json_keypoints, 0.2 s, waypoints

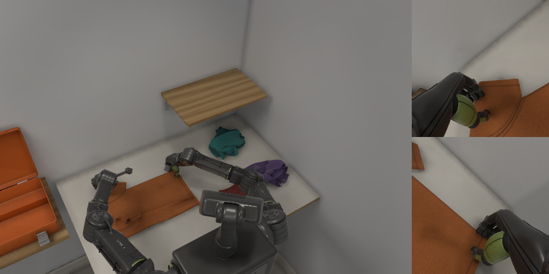R 656 -160 18, 1 -1 -100, 99 11 1, 28, tips 15 25 124, 21 68 125, 4 68 125, -13 69 122, -27 71 109. L 711 151 19, 0 0 -100, -100 0 0, 29, tips 15 -25 125, 21 -68 125, 4 -69 125, -13 -68 122, -27 -70 109. Base. Camera -413 395 1429, 59 -41 -70, -53 -85 5
{"right": {"points": [654.9, -159.5, 137.7, 631.9, -162.7, 17.5, 679.9, -157.6, 17.8], "thumb": [15.3, 25.2, 124.3], "index": [21.2, 68.5, 125.1], "middle": [4.1, 68.4, 125.4], "ring": [-12.7, 69.2, 121.6], "little": [-27.3, 70.7, 108.9]}, "left": {"points": [712.0, 150.5, 138.7, 687.1, 150.9, 18.9, 735.7, 151.0, 18.6], "thumb": [15.2, -24.8, 124.7], "index": [20.8, -68.3, 125.5], "middle": [3.9, -68.7, 125.1], "ring": [-12.7, -68.4, 121.6], "little": [-27.2, -70.4, 109.2]}, "base": [0.0, 0.0, 0.000]}

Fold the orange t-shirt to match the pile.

{"right": {"points": [655.2, -159.5, 137.1, 632.1, -162.7, 16.9, 680.4, -157.5, 17.3], "thumb": [14.9, 24.4, 124.4], "index": [21.2, 68.4, 125.1], "middle": [4.0, 68.9, 125.3], "ring": [-12.6, 68.4, 121.6], "little": [-27.1, 71.0, 108.7]}, "left": {"points": [711.9, 150.5, 138.8, 686.8, 150.8, 18.9, 736.0, 150.9, 18.7], "thumb": [15.2, -24.9, 124.7], "index": [20.9, -68.2, 125.5], "middle": [4.1, -68.1, 125.0], "little": [-27.2, -70.6, 109.2]}, "base": [0.1, 0.0, 0.000]}
